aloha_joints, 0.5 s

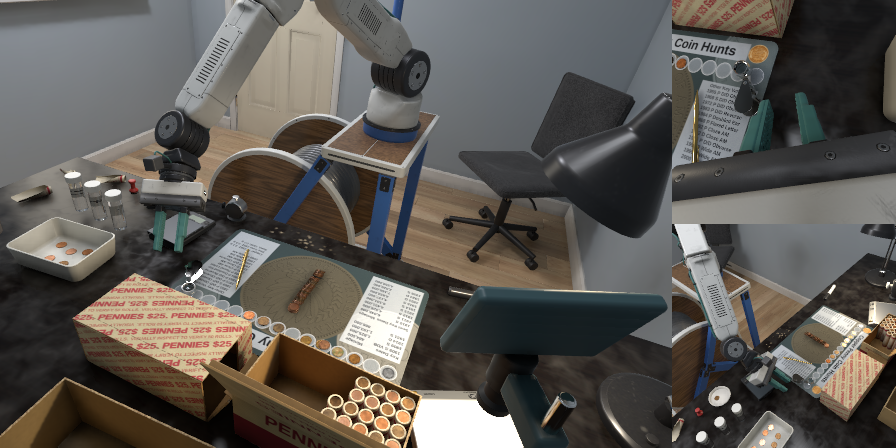R joints 115 51 89 82 34 60, 24 -781 47, 30 -66 -69, -91 -42 0, 27. Camera 514 -1257 538, -27 79 -55, 92 38 10
[2.003, 0.893, 1.562, 1.438, 0.589, 1.053, 0.25]

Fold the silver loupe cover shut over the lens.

[1.971, 0.914, 1.579, 1.517, 0.565, 0.988, 0.24]
